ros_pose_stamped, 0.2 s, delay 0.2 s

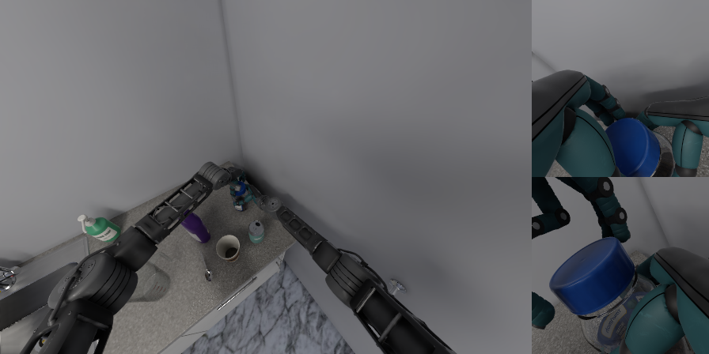R 707 53 87, 15 88 -45, 99 -17 0, 69, tips 16 5 125, 21 94 127, 5 85 125, -13 90 122. L 704 40 168, 0 0 -100, -89 45 0, 74, tips 15 -2 124, 24 -91 125, 6 -91 125, -10 -41 64. Base. Camera 235 -12 808, 62 -10 -78, -15 -99 0
right_pose: {position: {x: 0.7072, y: 0.0534, z: 0.0871}, orientation: {x: -0.652, y: -0.549, z: -0.399, w: 0.338}}
right_gripper: {position: 0.0693}
right_thumb: {thumb_x: 0.0157, thumb_y: 0.0055, thumb_z: 0.1252}
right_index: {index_x: 0.0212, index_y: 0.0944, index_z: 0.1266}
right_middle: {middle_x: 0.0049, middle_y: 0.0852, middle_z: 0.1255}
right_ring: {ring_x: -0.0126, ring_y: 0.0904, ring_z: 0.1218}
left_pose: {position: {x: 0.7037, y: 0.0404, z: 0.1681}, orientation: {x: -0.525, y: 0.851, z: 0.000, w: 0.002}}
left_gripper: {position: 0.0742}
left_thumb: {thumb_x: 0.0150, thumb_y: -0.0019, thumb_z: 0.1241}
left_index: {index_x: 0.0236, index_y: -0.0908, index_z: 0.1254}
left_middle: {middle_x: 0.0065, middle_y: -0.0914, middle_z: 0.1250}
left_ring: {ring_x: -0.0099, ring_y: -0.0407, ring_z: 0.0638}
base: {forward: 0.0000, left: 0.0000, turn_left: 0.000}

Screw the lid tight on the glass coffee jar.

right_pose: {position: {x: 0.7050, y: 0.0538, z: 0.0845}, orientation: {x: -0.651, y: -0.550, z: -0.400, w: 0.337}}
right_gripper: {position: 0.0546}
right_thumb: {thumb_x: 0.0148, thumb_y: 0.0475, thumb_z: 0.1202}
right_index: {index_x: 0.0199, index_y: 0.0755, index_z: 0.1285}
right_middle: {middle_x: 0.0049, middle_y: 0.0702, middle_z: 0.1225}
right_ring: {ring_x: -0.0125, ring_y: 0.0906, ring_z: 0.1218}
left_pose: {position: {x: 0.7027, y: 0.0408, z: 0.1670}, orientation: {x: -0.782, y: 0.623, z: 0.001, w: 0.001}}
left_gripper: {position: 0.0726}
left_thumb: {thumb_x: 0.0154, thumb_y: -0.0032, thumb_z: 0.1241}
left_index: {index_x: 0.0236, index_y: -0.0903, index_z: 0.1255}
left_middle: {middle_x: 0.0068, middle_y: -0.0909, middle_z: 0.1250}
left_ring: {ring_x: -0.0099, ring_y: -0.0402, ring_z: 0.0658}
